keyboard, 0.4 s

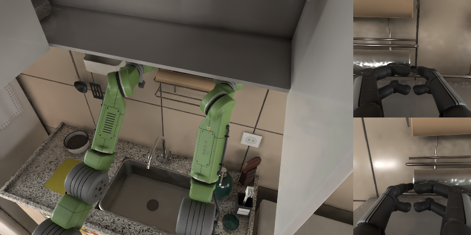R 203 474 719, 37 9 93, -93 1 37, 0, tips 0 -3 148, 18 11 109, -18 11 109, -18 -11 109. L -83 473 814, 32 9 94, -95 0 32, 0, tips 0 2 148, 18 -11 108, -18 -11 108, -18 11 108. Camera 2155, 0 72 70, 100 0 0

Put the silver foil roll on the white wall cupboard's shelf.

R> f1 w1 thumb 0 3 -2 L> w1 thumb 0 -2 -1
